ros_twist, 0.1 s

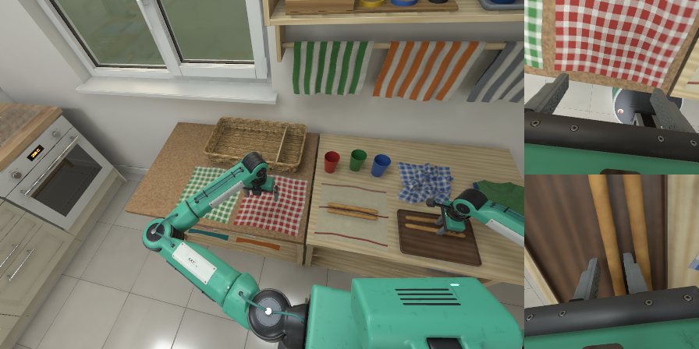R 548 -324 47, 0 0 -100, 100 -4 0, 32. L 495 390 185, 0 0 -100, 0 -100 0, 110. Base. Camera 19 180 1038, 55 22 -80, 23 -97 -11

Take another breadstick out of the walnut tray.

right_twist: {linear: {x: 0.004, y: 0.000, z: -0.060}, angular: {x: 0.00, y: 0.00, z: 0.00}}
right_gripper: {position: 0.032}
left_twist: {linear: {x: 0.000, y: 0.000, z: 0.000}, angular: {x: 0.00, y: 0.00, z: 0.00}}
left_gripper: {position: 0.110}
cmd_vel: {linear: {x: 0.000, y: 0.000}, angular: {z: 0.00}}
